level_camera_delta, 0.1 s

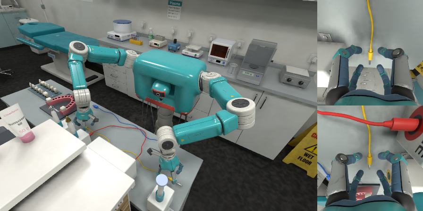R -380 651 648, -18 98 11, -96 -15 -25, 52, tips 0 -33 123, 33 0 123, 0 33 123, -33 0 123. L 86 651 361, 16 98 -10, -28 14 95, 52, tips 0 32 123, 33 0 123, 0 -33 123, -33 0 123. Base. Camera 695, 3 61 79, 100 -5 0

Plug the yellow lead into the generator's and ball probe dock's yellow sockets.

R500516501500500500493t500505500i495500500m500495500r505500500 L503516499500506500491t500494500i495500500m500505500r505500500 B500500500
